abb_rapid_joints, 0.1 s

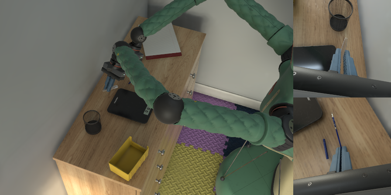R joints 110 26 -122 86 129 -41 -35, 910 -8 38, 13 50 -86, 97 -26 0, 1. L joints 118 26 -124 86 88 -92 -53, 915 224 142, 16 55 -82, 96 -27 1, 8. Torso joints 493. Camera 344 1250 1569, 21 -58 -79, -93 -36 2
T_ROB_R: MoveAbsJ [109.7,26.5,-122.4,86.1,128.6,-41.4,-35.2], vmax, fine, tool0;
T_ROB_R: g_MoveTo 1.4;
T_ROB_L: MoveAbsJ [117.5,25.5,-124.0,85.8,88.0,-92.4,-52.7], vmax, fine, tool0;
T_ROB_L: g_MoveTo 8.2;
Set_torso [493.3];

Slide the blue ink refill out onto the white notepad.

T_ROB_R: MoveAbsJ [110.9,29.1,-122.0,85.5,128.9,-49.9,-42.5], vmax, fine, tool0;
T_ROB_R: g_MoveTo 0.1;
T_ROB_L: MoveAbsJ [119.5,31.8,-124.4,91.7,88.3,-91.8,-52.6], vmax, fine, tool0;
T_ROB_L: g_MoveTo 0.1;
